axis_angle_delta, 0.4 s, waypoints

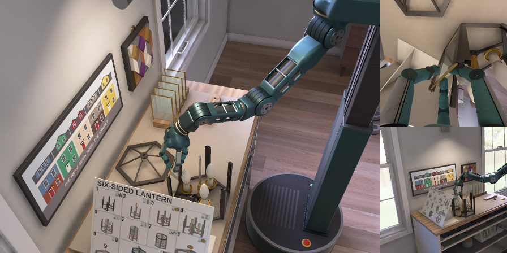R 520 456 1015, 3 35 -94, -100 -1 -4, 21, tips 0 -19 153, 17 10 152, -16 9 152. Base. Camera 174 1265 2116, 23 -66 -71, -95 -30 -3

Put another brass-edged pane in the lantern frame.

position: 0.6 -0.3 5.8; rotation: 0.55 0.50 -0.67 13.9; gripper: 2.0; thumb: 0.0 0.0 0.0; index: 0.0 -0.1 0.0; middle: 0.0 0.0 0.1
base: 0.0 0.0 0.0
